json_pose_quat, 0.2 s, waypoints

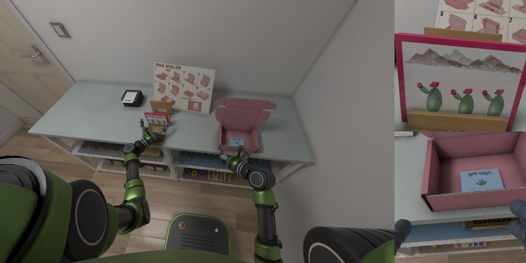R 466 -131 917, 76 0 -64, 0 -100 0, 99, tips 0 -59 145, 12 57 147, -12 57 147. L 654 343 869, 100 0 -1, 0 -100 0, 126, tips 0 90 135, 12 -88 137, -12 -89 137. Base. Head 7 54. Camera 104 9 1586, 58 7 -81, 12 -99 0
{"right": {"position": [0.466, -0.131, 0.917], "rotation": [0.000, -0.907, -0.002, -0.421], "gripper": 0.099, "thumb": [0.000, -0.059, 0.145], "index": [0.012, 0.057, 0.147], "middle": [-0.012, 0.057, 0.147]}, "left": {"position": [0.654, 0.343, 0.869], "rotation": [0.001, -0.712, -0.001, -0.702], "gripper": 0.126, "thumb": [0.000, 0.090, 0.135], "index": [0.012, -0.088, 0.137], "middle": [-0.012, -0.089, 0.137]}, "base": [0.000, 0.000, 0.000], "head": [0.121, 0.948]}

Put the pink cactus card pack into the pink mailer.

{"right": {"position": [0.467, -0.131, 0.916], "index": [0.012, 0.058, 0.147]}, "left": {"position": [0.677, 0.341, 0.865], "rotation": [0.001, -0.713, -0.001, -0.701], "thumb": [0.000, 0.092, 0.134], "index": [0.012, -0.090, 0.136], "middle": [-0.012, -0.090, 0.136]}, "head": [0.118, 0.948]}
